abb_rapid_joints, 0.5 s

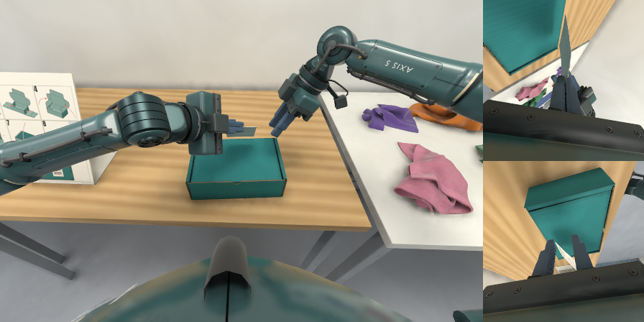R joints 90 40 -85 87 -72 74 -43, 519 -111 165, 1 45 -89, -100 1 0, 28. L joints 69 39 -71 123 45 -53 159, 474 -12 203, 57 -65 -50, 66 -1 75, 0. Torso joints 349. Base. Head -3 47. Camera 109 -4 478, 69 -3 -73, -5 -100 0
T_ROB_R: MoveAbsJ [90.0,39.8,-85.3,87.4,-72.1,74.4,-43.5], vmax, fine, tool0;
T_ROB_R: g_MoveTo 27.8;
T_ROB_L: MoveAbsJ [69.4,38.8,-70.9,123.4,45.0,-53.5,159.3], vmax, fine, tool0;
T_ROB_L: g_MoveTo 0.2;
Set_torso [349.4];
Set_base [0.0,0.0,0.0];
Set_head [-2.8,46.5];

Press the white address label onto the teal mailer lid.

T_ROB_R: MoveAbsJ [90.0,39.9,-85.3,87.4,-72.0,74.5,-43.4], vmax, fine, tool0;
T_ROB_L: MoveAbsJ [67.6,37.1,-69.7,123.2,44.0,-54.9,159.0], vmax, fine, tool0;
T_ROB_L: g_MoveTo 0.0;
Set_base [0.0,0.1,0.0];
Set_head [-2.9,46.5];
